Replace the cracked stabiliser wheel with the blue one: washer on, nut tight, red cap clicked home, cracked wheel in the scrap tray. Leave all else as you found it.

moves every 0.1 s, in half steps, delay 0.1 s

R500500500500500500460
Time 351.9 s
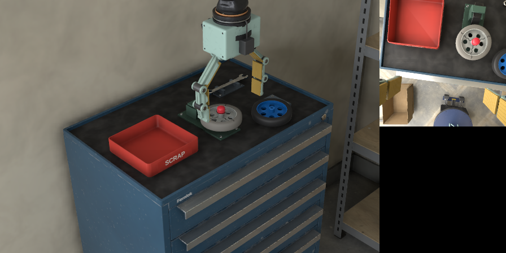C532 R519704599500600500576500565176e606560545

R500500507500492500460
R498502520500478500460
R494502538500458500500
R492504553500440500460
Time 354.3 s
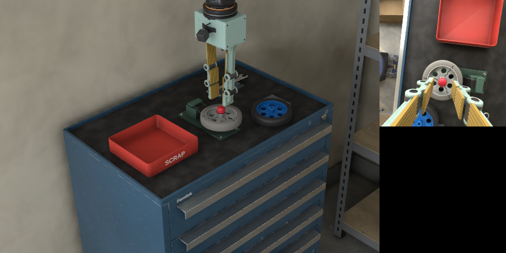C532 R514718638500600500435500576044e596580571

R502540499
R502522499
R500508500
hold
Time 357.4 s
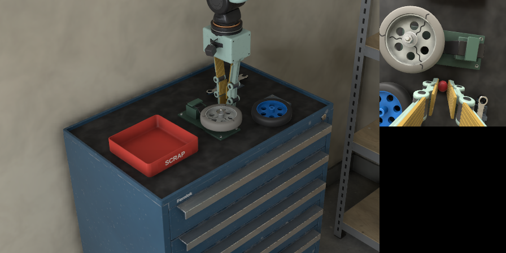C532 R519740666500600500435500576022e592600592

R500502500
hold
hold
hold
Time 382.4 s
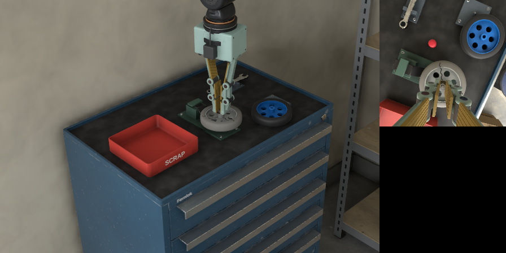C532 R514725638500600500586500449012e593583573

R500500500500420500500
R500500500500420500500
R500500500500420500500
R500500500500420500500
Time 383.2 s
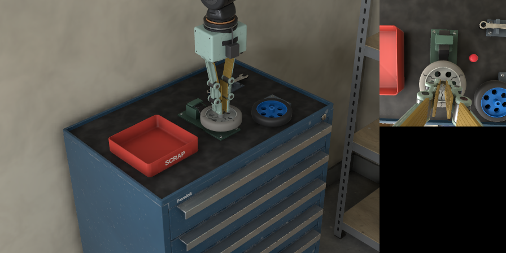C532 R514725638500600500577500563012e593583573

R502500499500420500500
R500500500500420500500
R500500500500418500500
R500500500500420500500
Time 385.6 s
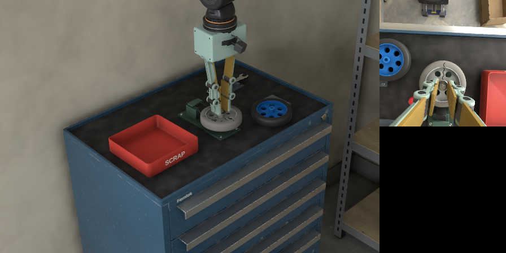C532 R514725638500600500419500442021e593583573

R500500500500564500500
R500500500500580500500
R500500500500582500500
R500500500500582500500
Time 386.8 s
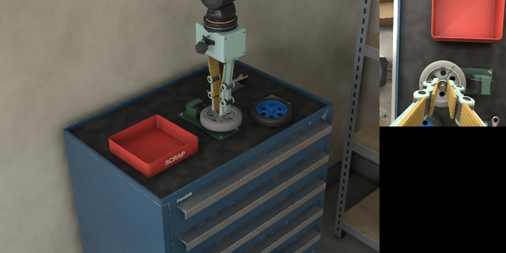C532 R514725638500600500447500585021e593583573

R500502500500582500500
R500500500500582500500
R500500500500582500500
R501500502500582500500
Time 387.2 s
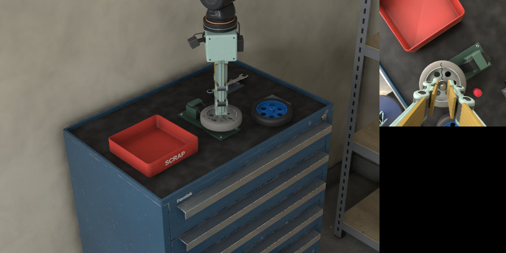C532 R514725638500600500506500600021e593583573

R500500500500582500500
R499500498500582500500
R500500500500582500500
R500500500500582500500
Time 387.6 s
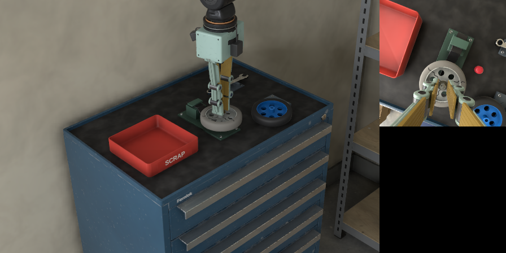C532 R514725638500600500563500577021e593583573

R500500500500582500500
R500500500500582500500
R500500500500582500500
R500500500500582500500
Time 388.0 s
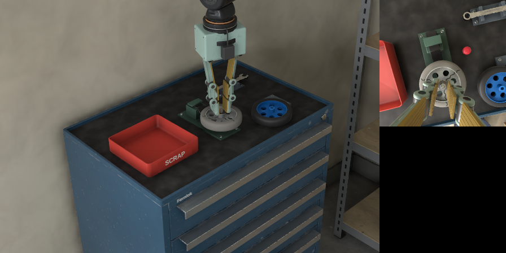C532 R514725638500600500596500526021e593583573

R500500500500582500500
R500500500500582500500
R500500500500582500500
R500500500500582500500
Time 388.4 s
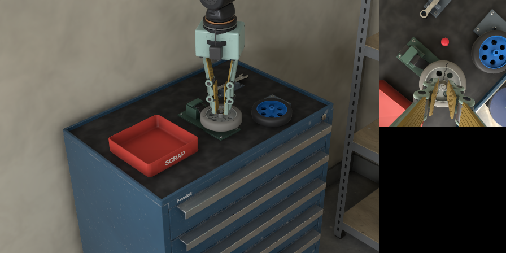C532 R514725638500600500594500466021e593583573

R500502500500582500500
R500502500500582500500
R500500500500582500500
R500500500501582502500
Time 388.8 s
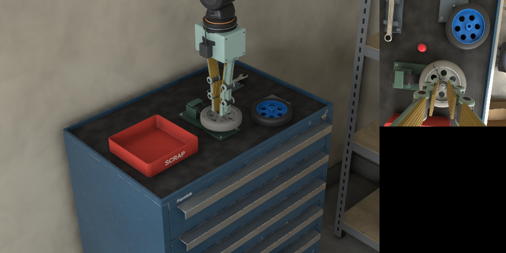C532 R514726638500600500556499417021e593583573

R500500500501574502500
R502500499500544500500
R500500500
hold
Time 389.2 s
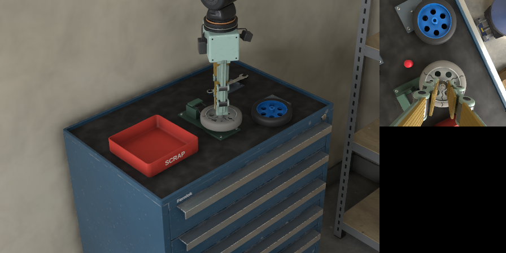C532 R514726638500600500510500400021e593583573

hold
R500500500500500500479
hold
hold
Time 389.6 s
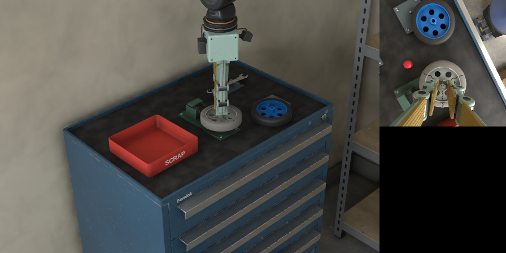C532 R514726638500600500509500400018e593583573

hold
R500500500500492500500
R500500500500462500500
R500500500500434500500
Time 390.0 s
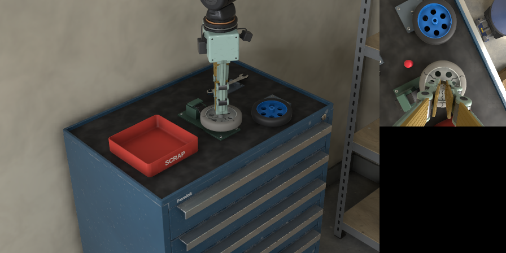C532 R514726638500600500515500401012e593583573

R500500500500422500500
R500500500500420500500
R500500500500420500500
R500500500500420500500
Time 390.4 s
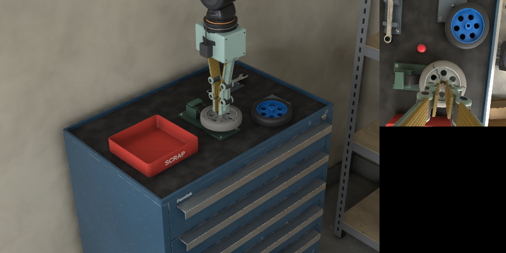C532 R514726638500600500567500425012e593583573

R500500500500420500500
R500500500500420500500
R500500500500420500500
R500500500500420500500
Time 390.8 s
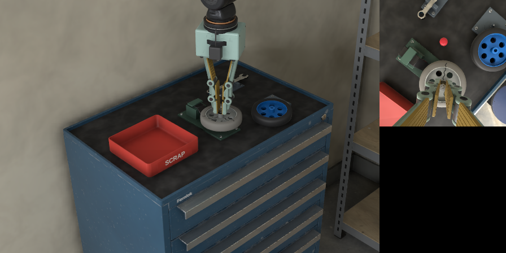C532 R514726638500600500597500477012e593583573

R500500500500420500500
R500500500500420500500
R500500500500420500500
R500500500500420500500
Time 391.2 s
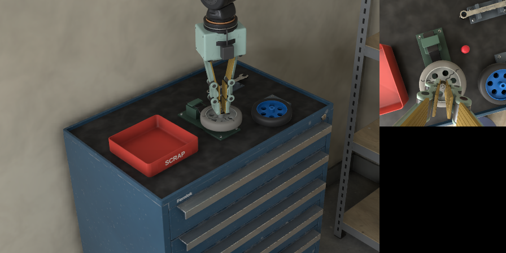C532 R514726638500600500593500536012e593583573

R500500500500420500500
R500500500500420500500
R500500500500420500500
R500500500500420500500
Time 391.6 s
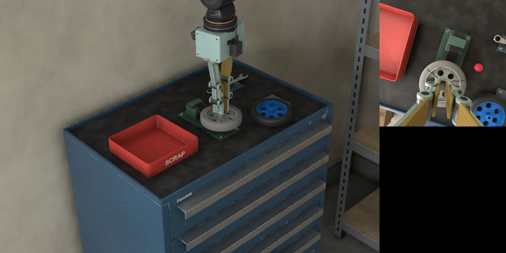C532 R514726638500600500556500583012e593583573

R500500500500420500500
R500500500500418500500
R500500500500420500500
R500500500500420500500
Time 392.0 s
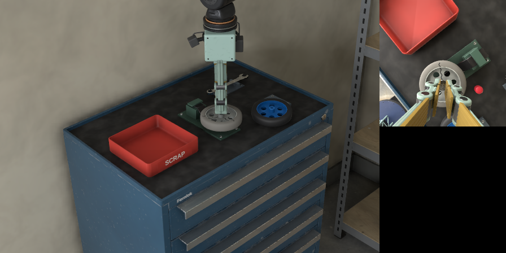C532 R514725638500600500499500600012e593583573

R500500500500420500500
R500500500500420500500
R500498500500420500500
R500498500500418500500
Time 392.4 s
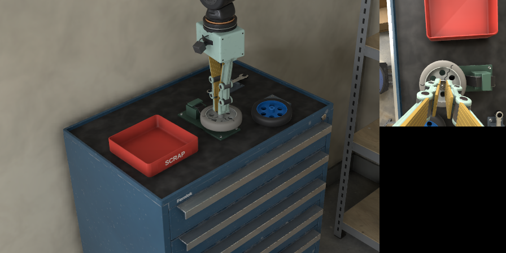C532 R514725638500600500443500582012e593583573

R500498500500420500500
R500498500500420500500
R500498500500420500500
R500498500500420500500
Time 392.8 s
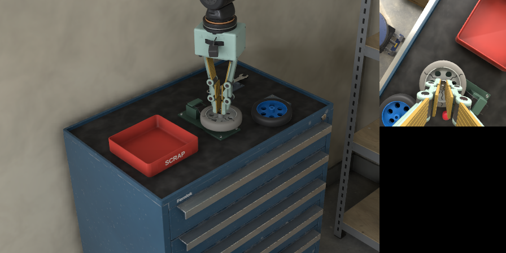C532 R514725638500600500406500534012e593583573

R500498500500420500500
R500498500500420500500
R500498500500420500500
R500498500500426500500
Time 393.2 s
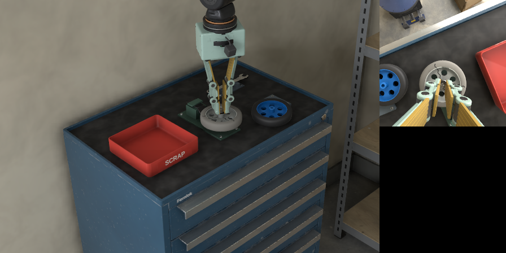C532 R514725638500600500403500475012e593583573

R500498500498446501500
R500500500500466500510
R500500500500486500509
hold
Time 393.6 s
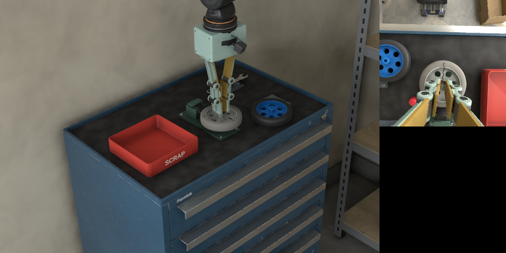C532 R514725638500600500418500442015e593583573

hold
R502500499500512500500
R500500500500544500500
R500500500500572500500
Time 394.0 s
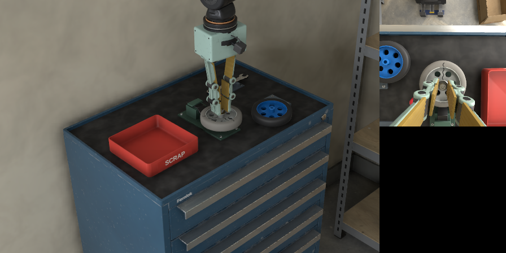C532 R514725638500600500414500448021e593583573

R500500500500582500500
R500500500500584500500
R500500500500582500500
R500500500500582500500
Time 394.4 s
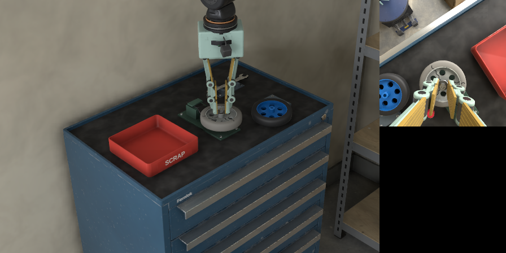C532 R514725638500600500400500507021e593583573

R500500500500582500500
R500500500500582500500
R500500500500582500500
R500500500500582500500
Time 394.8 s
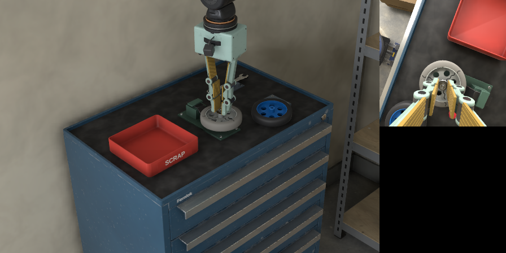C532 R514725638500600500423500564021e593583573

R500500500500582500500
R500500500500582500500
R500500500500582500500
R500500500500582500500
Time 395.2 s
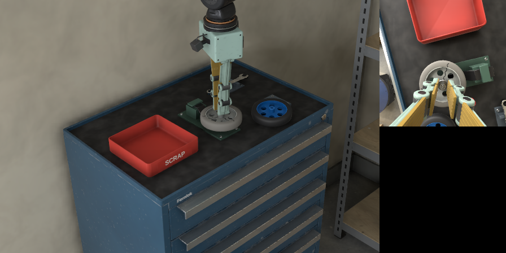C532 R514725638500600500474500597021e593583573

R500500500500582500500
R500500500500582500500
R500500500500582500500
R500500500500582500500
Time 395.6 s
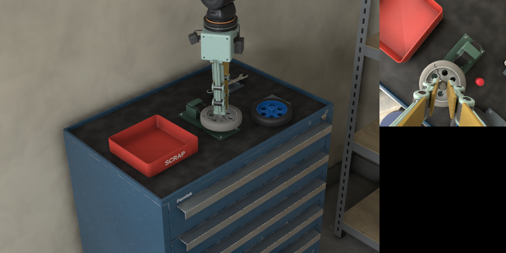C532 R514725638500600500535500594021e593583573

R500500500500582500500
R500500500500582500500
R500500500500582500500
R500500500500582500500
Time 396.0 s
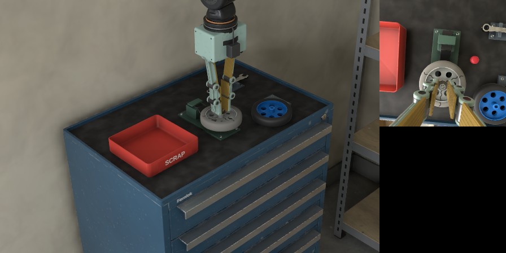C532 R514725638500600500583500556021e593583573

R500500500500582500500
R500500500500582500500
R500500500500582500500
R500500500500582500500
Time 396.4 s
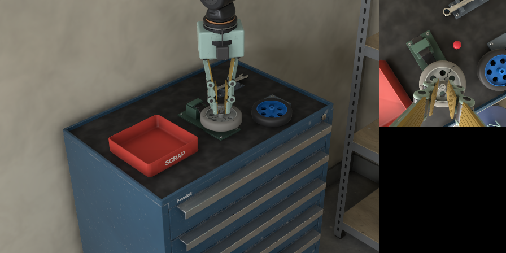C532 R514725638500600500600500497021e593583573

R500500500500582500500
R500500500500582500500
R500500500500582500500
R500500500500582500500
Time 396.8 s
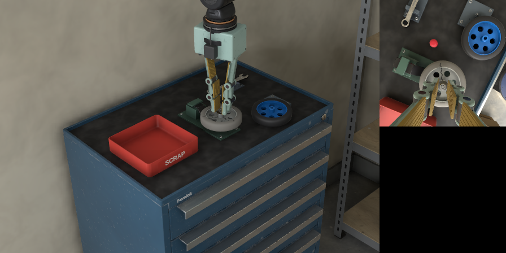C532 R514725638500600500580500440021e593583573

R500500500500582500500
R500500500500582500500
R500500500500582500500
R500500500500564500500
